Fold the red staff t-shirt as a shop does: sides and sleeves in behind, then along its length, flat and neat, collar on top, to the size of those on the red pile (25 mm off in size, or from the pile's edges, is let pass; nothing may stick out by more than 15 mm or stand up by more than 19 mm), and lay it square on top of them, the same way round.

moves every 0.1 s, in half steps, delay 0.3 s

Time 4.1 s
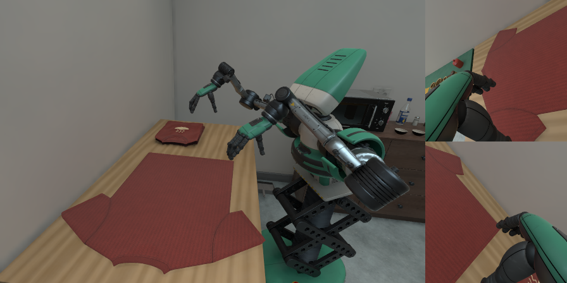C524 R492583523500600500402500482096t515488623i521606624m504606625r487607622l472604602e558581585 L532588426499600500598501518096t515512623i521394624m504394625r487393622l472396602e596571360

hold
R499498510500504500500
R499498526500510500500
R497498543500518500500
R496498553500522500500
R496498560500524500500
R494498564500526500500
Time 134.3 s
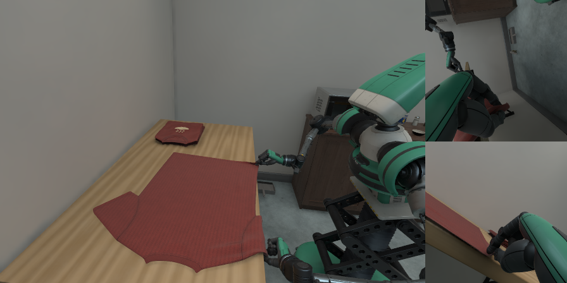C524 R568654520420559510442419507000t509550620i522547623m507545563r490543556l478541551e668613578 L553675394434556549437494422000t516461622i517446623m506457564r490459557l479459552e646624338

Lm500499500
Lt502485494i503514494
hold
Li502515494
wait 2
Lt501484494
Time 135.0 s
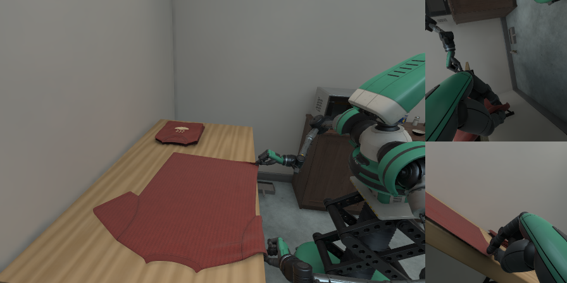C524 R568654520420559510442419507000t509550620i522547623m507545563r490543556l478541551e668613578 L553675394434556549437494422000t517461623i519446624m506455563r490457556l478458551e646624338

hold
hold
Lt501483494
hold
Li502515493
Li502516493
hold
hold
Lt502483493
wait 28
Rt508506498i498491496m500499501r500499500
Rt507497501i496499499m500500502r500498504l501498502
Rt506487504i495508502m500497507r500498507l501498506
R503500500t507486504i496509502m500499506r500498508l501498507
Rt511481506i496515503m500500506
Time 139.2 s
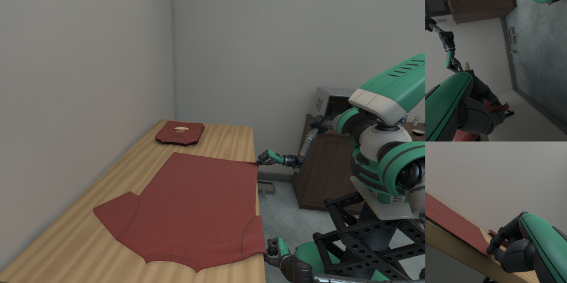C524 R568654520420559510442419507000t509550620i522547623m507545563r490543556l478541551e668613578 L553675394434556549437494422000t515461623i517446624m506455563r490457556l478458551e646624338

Rt512486504i496513502m500500506r500499503l500500503
R500502500t505490501i497510500r500500502
Rt500499500i500502500
Rt498498499i500502500
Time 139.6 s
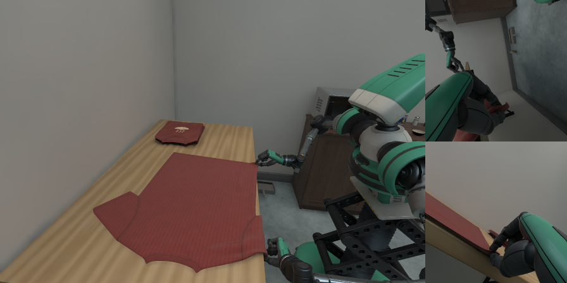C524 R568654520420559510442419507000t513537624i517556625m507544570r490540564l479539558e668613578 L553675394434556549437494422000t515461623i517446624m506455563r490457556l478458551e646624338

Ri500501500
R503500500t499496500i500504500
Rt499497500i500503500
R503502500
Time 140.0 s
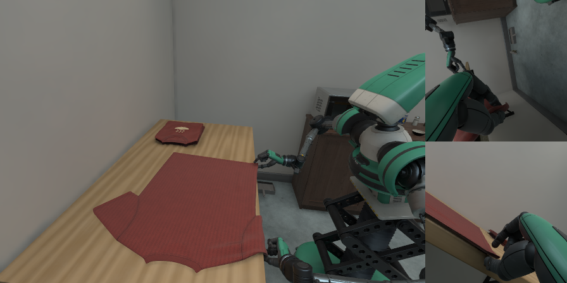C524 R568655520420559510442419507009t516530625i515564626m507543574r490540566l479539559e668613578 L553675394434556549437494422000t515461623i517446624m506455563r490457556l478458551e646624338

R503502500
R504504498
hold
R501502498
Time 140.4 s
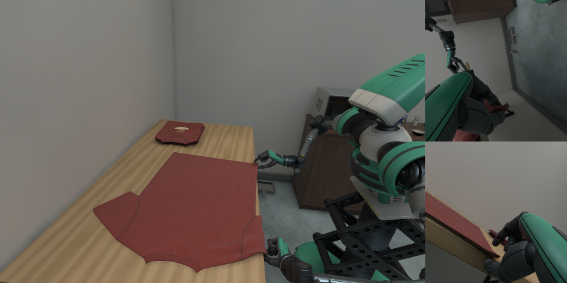C524 R569655520420559510442419507014t515526624i515567626m507543574r490540566l479539559e668613578 L553675394434556549437494422000t515461623i517446624m506455563r490457556l478458551e646624338

R501500498499500502500
hold
hold
hold
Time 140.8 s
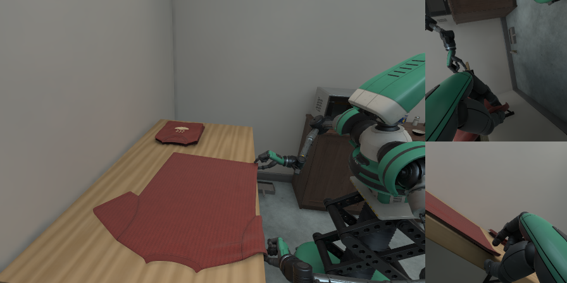C524 R569656520420559510442419507014t515526624i515567626m507543574r490540566l479539559e668614578 L553675394434556549437494422000t515461623i517446624m506455563r490457556l478458551e646624338

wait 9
Rt500502500i500498500
Rt500505499i500495499m500500499r500500499
Rt500502500i500498500m499500500r499500500
Rt500502500i500498500r499500500
Rt500505499i500495499m500500499r500500499l500500499
Rt500499500i500499500m500501500r501500500l500500501
Rt500503499i500496499m500500499r501500499l500500499
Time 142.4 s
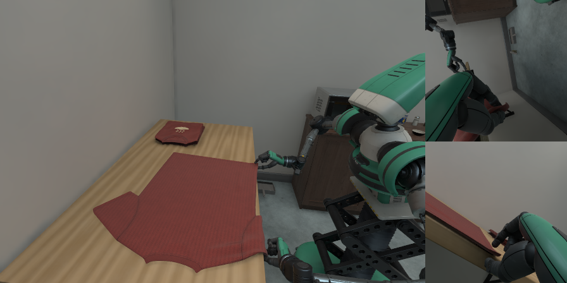C524 R569656520420558510442419507009t515529624i515564625m506543574r490540566l479539559e668614578 L553675394434556549437494422000t515461623i517446624m506455563r490457556l478458551e646624338

Rt500499501i500501501m500500501r500500501l500500501
R499500502i500499500
Rt500504499i501496499m500500499r500500499l500500499
Rt499500500i500499500m500501500r500500501l501500500
Rt500504499i500496499r500500499l501500499
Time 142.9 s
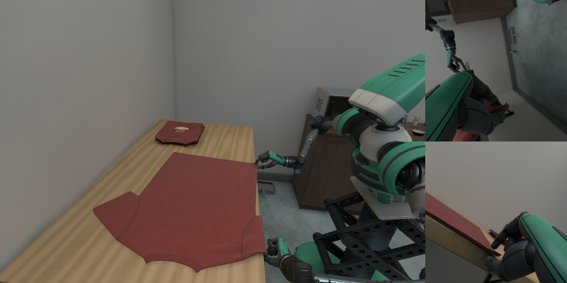C524 R569656520420558510442419507006t515531624i516561625m506543574r490540566l478539559e668614578 L553675394434556549437494422000t515461623i517446624m506455563r490457556l478458551e646624338

Rt499499501i499502501m500500501r500500501l500500501
Rt500500501i499500500
Rt500504499i500497499m500500499r500500499l500500499
Rt500501500i500501500m500500501r499500500l501500500
Rt500505499i500497499m500500499r500500499
Rt501507498i501494498m500500497r500500497l500501498
Rt500500501i500501501m499500500r500500501l500500501
Rt500499500i500502501m500500501r500500501l500500501
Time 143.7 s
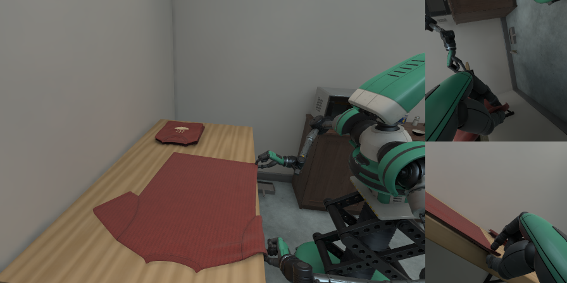C524 R569656520420558510442419507000t515535624i516558624m506544574r490540565l479539559e668614578 L553675394434556549437494422000t515461623i517446624m506455563r490457556l478458551e646624338

Rt500503499i500498499m500499500r500501500l501500500
Rt501509497i501492497m500500497r500500497l501500497
R502500501501500498500m500500497r500500497
Rt500499502i500501502m500500502r500500502l500500501
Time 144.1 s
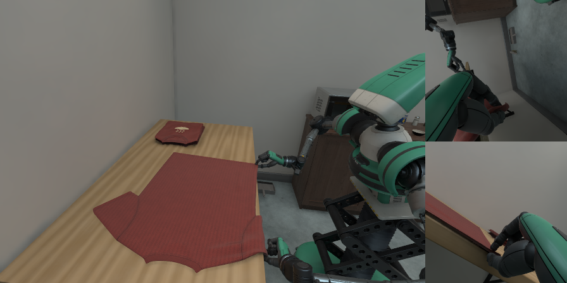C524 R569656520420558510442419507000t515537624i516558625m506544573r490540566l479539559e668614578 L553675394434556549437494422000t515461623i517446624m506455563r490457556l478458551e646624338

Rt500498501i500502501
Rt500504499i500497499m500500501r500500501l500500501
Rt500510497i501491497m500500497r500500497l500500497
Rr500500497l501500497
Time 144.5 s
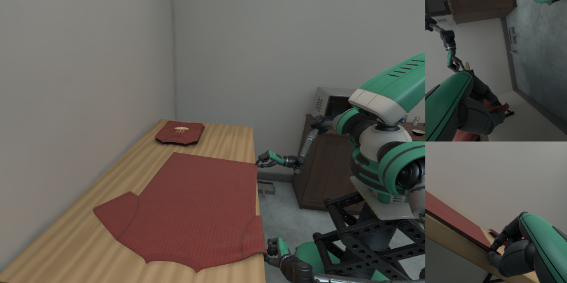C524 R569656520420559510441419507000t515540623i516555624m506543571r490540563l479539557e668614578 L553675394434556549437494422000t515461623i517446624m506455563r490457556l478458551e646624338

Rm500500497r500500497
Rm500500497r500500497l501501498
Rt501509497m500500497l500500498
Rm500500497r500500497l500500498
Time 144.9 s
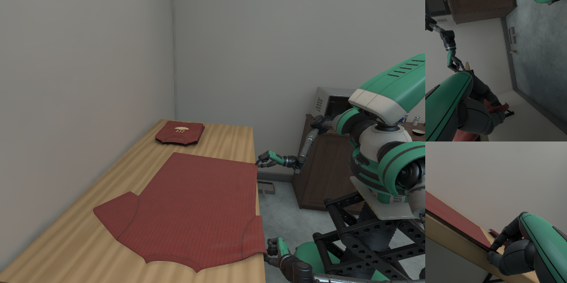C524 R569656520420559510441419507000t515540624i516555625m506543571r490540563l479539556e668614578 L553675394434556549437494422000t515461623i517446624m506455563r490457556l478458551e646624338

Ri502491497m500500497r500500497l500500498
Rm500500497l500501498
Rm500500497r500501498l500501498
Ri501491497m500500497
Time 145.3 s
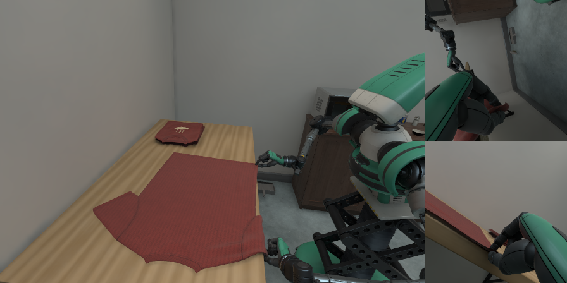C524 R569656520420559510441419507000t514541624i516555625m506544568r490540560l479540554e668614578 L553675394434556549437494422000t515461623i517446624m506455563r490457556l478458551e646624338

Rm500501498r499501499l500501499
Rr499501499l500501499
Rm500501499
Rr500501499
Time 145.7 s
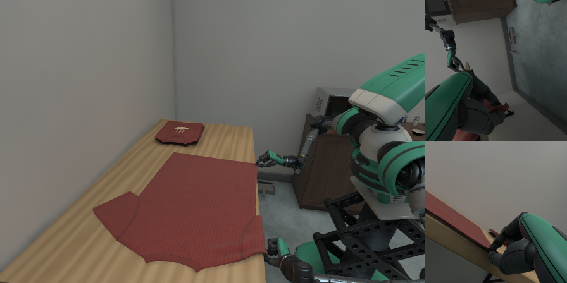C524 R569656520420559510441419507000t515541624i517555625m506544564r491541558l479541552e668614578 L553675394434556549437494422000t515461623i517446624m506455563r490457556l478458551e646624338

Rr500501499
hold
Rr500501499
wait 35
Rt501510497 L514496499501498496500t502484494i503515494
Ri502490496 L527492497501494493500t501486495i502513495e518472479
Rt502510496 L536488495504492490500t501488495i501512495e525462474
Rt502511496i501489496 L536488495504492490500t500488496i500511496
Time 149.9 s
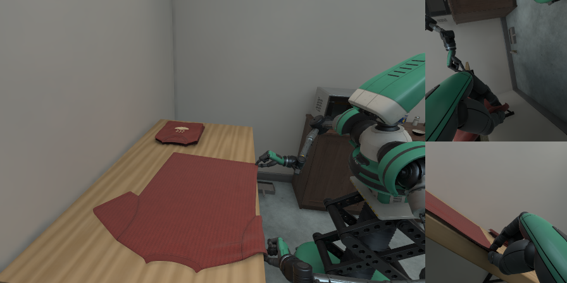C524 R569656520420559510441419507000t514541624i517555625m506545563r490543556l478542551e668614578 L553675394434557549437494422000t515461623i517446624m506455563r490457556l478458551e646624338

L532486496503492487500t501489496i502510496e524474484
L530484497503490487500e526484488
L524480497505488486500e525486490
L521478497505488486500t501490497i501509497e522484490
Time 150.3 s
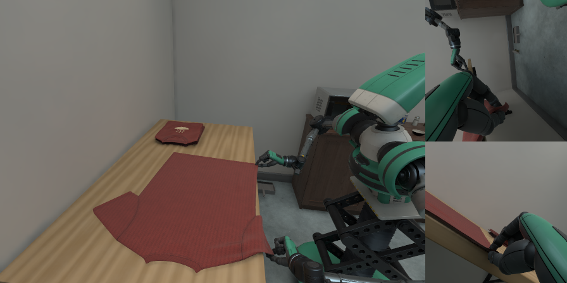C524 R569656520420559510442419507000t514541624i517554625m506545563r490543556l478542551e668614578 L560673393435560547442500419000t515461624i516446624m506455563r490457556l478458551e650617334

L517474499505490486500e519486493
Rt502510497 L517472499503490484500e517484493
L517468499505488483500e518480492
L515468498506486481500e515480492
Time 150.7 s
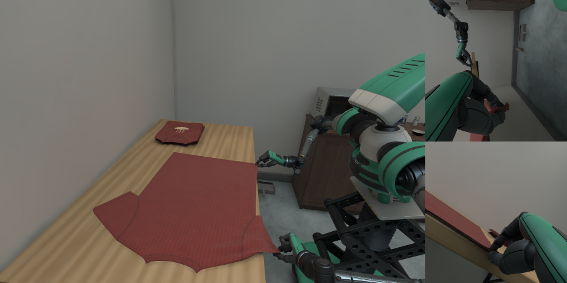C524 R569656520420559510441419507000t514542624i516554625m506545563r490543556l478542551e668614578 L565669392438565543449508414000t515461624i517446625m506455563r490457556l478458551e656614331

L513464498506486481500
L510462498505486483500
R500498500498500499500 L506460500503486481500
R500494500498500496500 L502460501504486480500
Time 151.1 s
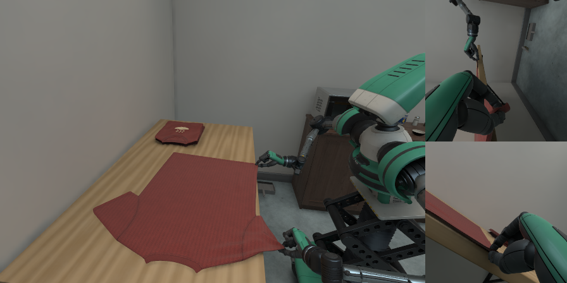C524 R569656520420559510441419507000t514542624i516555625m506545563r490543556l478542551e668614578 L568663391442571540458517411000t515461624i516446625m506455563r490457556l478458551e659610330

R497488500498500490500 L497458500506486478500
R496482502498500485500 L494458500507486480500
R494476500497500482500 L492456501506484481500
R494474500497500482500 L490454502504484480500
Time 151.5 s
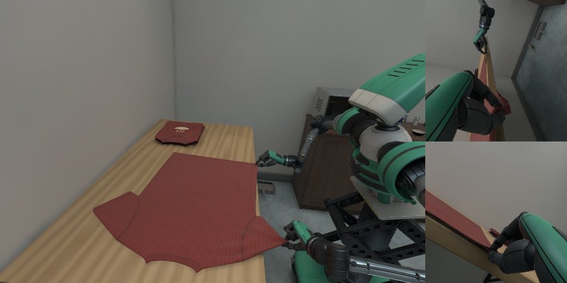C524 R569655520421561510440420508000t514542624i516555625m506545563r490543556l478542551e668613578 L569655391448577537471525408000t515461624i516446625m506455563r490457556l478458551e662608329

R492474501497502482500 L489452504506484478500e488476495
R490474502496502480500 L486452504506484478500
R490476502496502480500 L485454502506484478500
R490478502497500479500 L485454502506484478500
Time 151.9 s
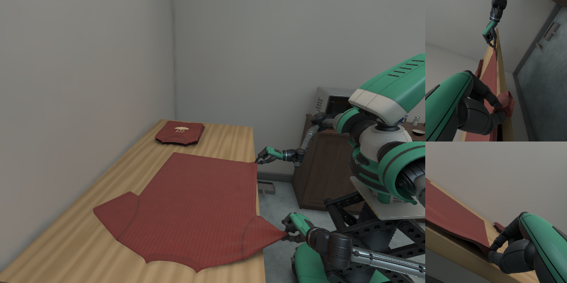C524 R568651520429570509431428509000t514542624i516554625m506545563r490543556l478542551e669609579 L567646392456583535485532406000t515461624i516446625m506455563r490457556l478458551e661606328

R489478501497500479500 L482454503506484478500
R487476502496500480500 L479456503506484478500
R487476502496502480500 L476456503504482480500
R486478504497502479500 L475456505506482478500
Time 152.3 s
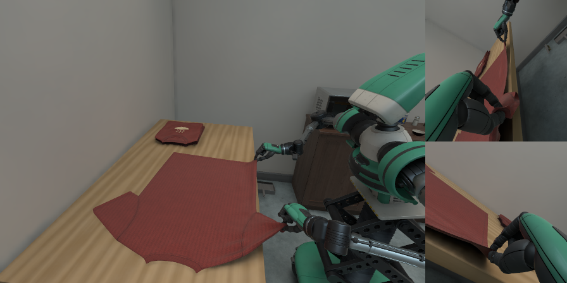C524 R566647521440579508421439511000t514542624i516554625m506545563r490543556l478542551e668606580 L565637392465587534502537407000t515461624i516446625m506455563r490457556l478458551e658601328

R485478502497500479500 L471454506506484478500
R482478503496500478500 L468456506506484478500
R482478503496500478500 L465458507504482480500
R482480503496502478500 L465462507506482481500
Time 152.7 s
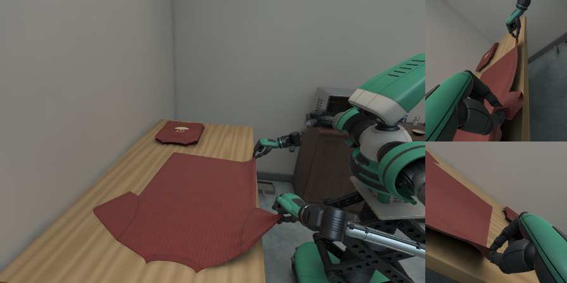C524 R564643521452587506414451514000t514542624i516554625m506545563r490543556l478542551e665604580 L560628393475591534519539410000t515461624i516446625m506455563r490457556l478458551e653595328

R482482503497502479500 L464462505506484481500
R482482503497500479500 L464466505506484478500e464462511
R480484504497500482500e470490492 L464470505506484478500
R483486504497502482500 L465474507504484480500
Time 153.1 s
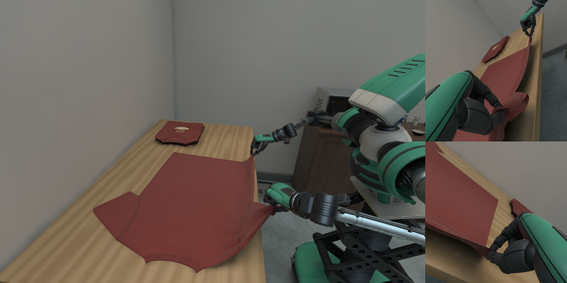C524 R560639522466594504407466515000t514542624i516554625m506545563r490543556l478542551e660603579 L553620395484592535535539415000t514461624i516446625m506455563r490457556l478458551e646586329

R483486504497502482500 L465474507506484481500
R483486504496500483500 L465478507506484481500
R480486504496500483500 L464480505505484483500
R480488504497500482500 L461478505505486483500
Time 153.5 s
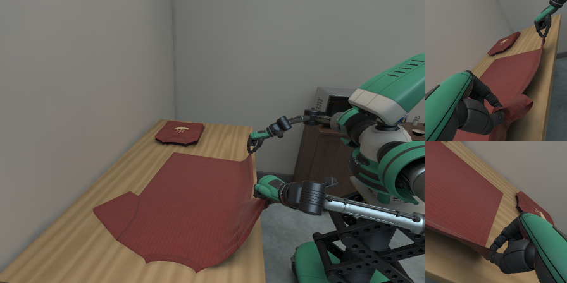C524 R557636522479598502404479517000t514542624i516554625m506545563r490543556l478542551e653601577 L546614396494592538550536421000t514461624i516446625m506455563r490457556l478458551e639578332

R480490504499502483500 L461480505505486483500e465484522
R482490503498502485500 L462482507505486483500e466494521
R482490503498500485500 L464486505505486483500e469496521
R482492503498500485500 L464486505503486484500e469500521
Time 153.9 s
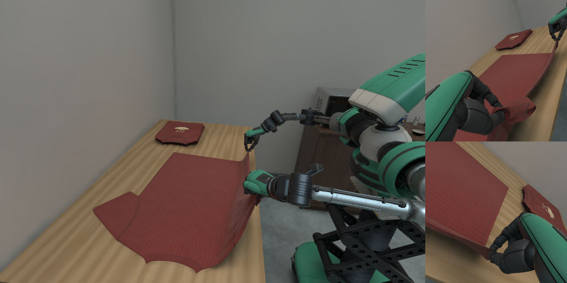C524 R553634523492600500402492517000t514542624i516554625m506545563r490543556l478542551e647601575 L538609397502591541562531428000t514461624i516446625m506455563r490457556l478458551e632572336

R480490504498500485500 L464486505505488486500e467500522
R483494504498502485500 L466488505503488487500e467500522
R483492504498502487500 L466488505503488487500e469498523
R485496502498500487500 L469490505503490487500
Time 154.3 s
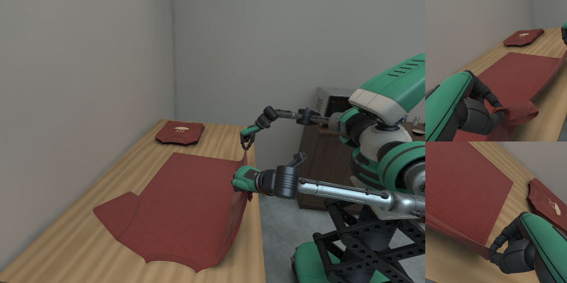C524 R550632524503600498402503518000t514542624i516554625m506545563r490543556l478542551e641600571 L531606399509589544572525436000t514461624i516446625m506455563r490457556l478458551e625571341

R485496502498500487500 L469494505503490487500
R485496502498500487500 L469494505502490489500
R487496502498500490500 L472494505502492491500
R490496502499500492500 L476494503502492491500
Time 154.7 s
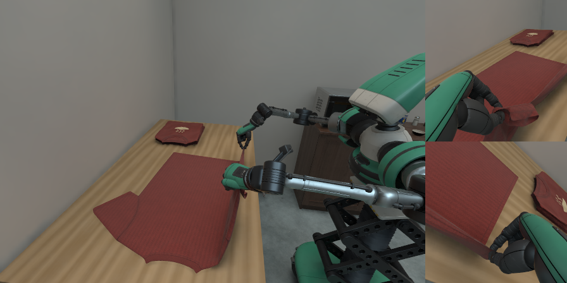C524 R547632524513599497403513518000t514542624i516554625m506545563r490543556l478542551e635599568 L524604400514587548579520442000t514461624i516446625m506455563r490457556l478458551e618570346

R493496502500500494500 L487496502
hold
L500500500
hold
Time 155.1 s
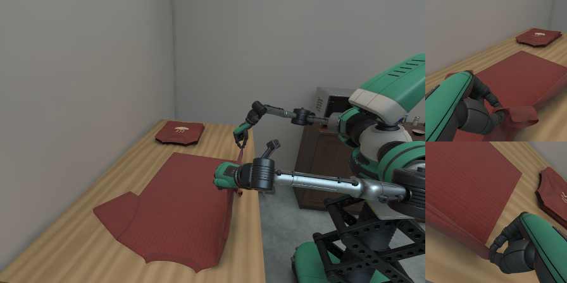C524 R544631525520598495404520518000t514542624i516554625m506545563r490543556l478542551e631598564 L519603401517585550584515447000t514461624i516446625m506455563r490457556l478458551e613570351

L500498500
hold
hold
hold
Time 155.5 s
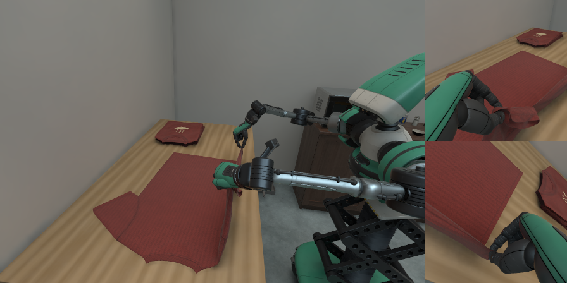C524 R544631525521598495404521518000t514542624i516554625m506545563r490543556l478542551e630598564 L519604401517585550584515447000t514461624i516446625m506455563r490457556l478458551e612569352

hold
hold
hold
hold
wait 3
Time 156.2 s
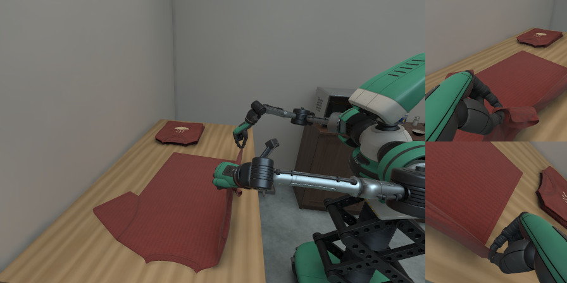C524 R544631525521598495404521518000t514542624i516554625m506545563r490543556l478542551e630598564 L519603401517585550584515447000t514461624i516446625m506455563r490457556l478458551e612569352

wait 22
R504500501 L504498501 B501500500
R507500501 L507498501 B503500500
R508500499 L508500499 B504501500
R508500499 L510500501 B505501500
R513500501 L514500499 B506501500
R517498502 L517498499 B508501500
R519500503 L518500500 B509502500
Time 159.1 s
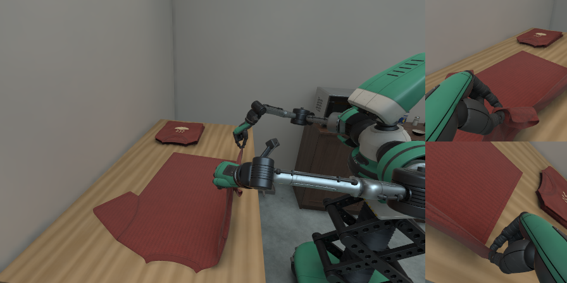C524 R544631525520598495404521518000t514542624i516554625m506545563r490543556l478542551e630598564 L519604401517585550584515447000t514461624i516446625m506455563r490457556l478458551e612569351

R520500501 L518500500 B510502500
R521500500 L521500500 B511502500
R524500500 L526500501 B512502500
R526500501 L527498502 B513502500
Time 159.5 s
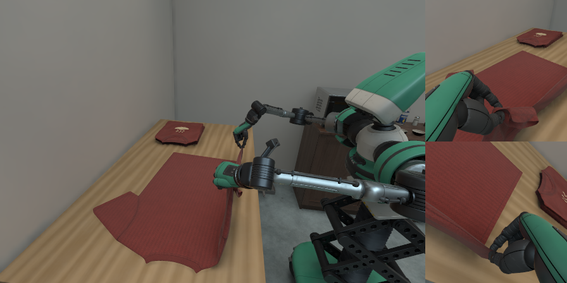C524 R544631525520598495404521518000t514542624i516554625m506545563r490543556l478542551e629598566 L519603401517585550584515447000t514461624i516446625m506455563r490457556l478458551e612569348

R528500501 L528500501 B514502501
R530498502 L528500501 B515503501
R531500501 L530500499 B515503500
R531500501 L531498501 B516503500
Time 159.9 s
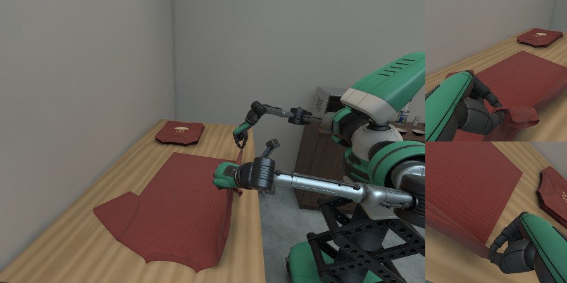C524 R544631525520598496404521518000t514542624i516554625m506545563r490543556l478542551e628599568 L519603401517585550584515447000t514461624i516446625m506455563r490457556l478458551e612569344

R533500502 L536498502 B516503500
R534500503 L534498503 B517503500
R536500502 L534502501 B517503500
R536498502 L536498502 B518503501
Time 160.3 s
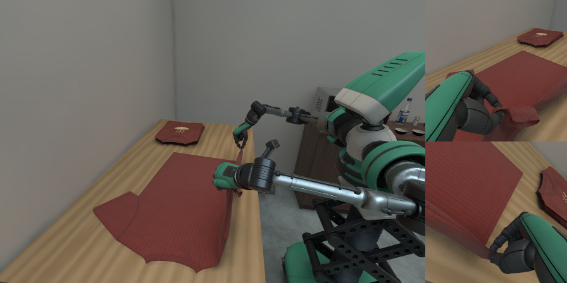C524 R544631525520598495404521518000t514542624i516554625m506545563r490543556l478542551e626599571 L519603400516585551584515448000t514461624i516446625m506455563r490457556l478458551e611570339

R534500501 L536500502 B518503500
R536500502 L537500500 B518503500
R536500502e528488514 L536500502 B518503500
R536500502 L536498502 B518503500
